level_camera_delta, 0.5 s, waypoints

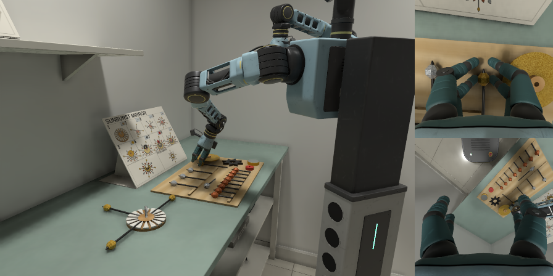R 283 20 1195, 0 100 0, -93 0 -36, 112, tips 19 -66 131, 19 66 131, -19 66 131, -19 -66 131. L -40 430 1308, -38 92 12, 30 0 95, 14, tips 19 14 131, 19 -16 131, -19 -18 132, -19 17 132. Base. Camera 464, 0 24 97, 100 -1 0

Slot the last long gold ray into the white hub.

R500500500500500500500i500500500m500500500r500500500 L500500500500500500486t500488495i500518492m500522491r500479490 B500500500
